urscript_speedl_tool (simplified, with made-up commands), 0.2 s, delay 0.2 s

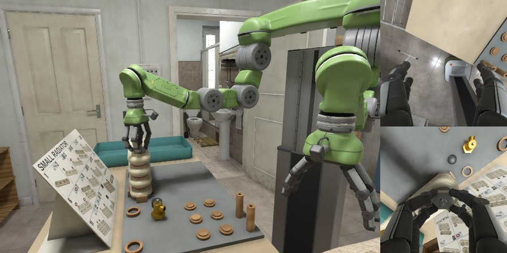R -198 245 791, 0 100 1, -38 1 -92, 21, tips 19 -19 146, 18 18 146, -18 19 146, -18 -19 146. L 269 248 404, 0 100 0, -64 0 77, 126, tips 18 74 147, 18 -74 147, -18 -74 147, -18 74 147. Base. Camera 458, 0 21 98, 100 2 0

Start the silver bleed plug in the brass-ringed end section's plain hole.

right: speedl(in_tool([0.000, 0.002, 0.002, -0.03, 0.02, 2.12]), a=5)
right: rq_move(244)
right: set_thumb([0.002, 0.005, -0.004])
right: set_index([0.000, 0.000, 0.000])
right: set_middle([0.000, 0.000, 0.000])
right: set_ring([0.000, 0.000, 0.000])
left: speedl(in_tool([0.000, 0.000, 0.000, 0.00, 0.00, 0.00]), a=5)
left: rq_move(0)
left: set_thumb([0.000, 0.000, 0.000])
left: set_index([0.000, 0.000, 0.000])
left: set_middle([0.000, 0.000, 0.000])
left: set_ring([0.000, 0.000, 0.000])
set_base([0.000, 0.000, 0.00])
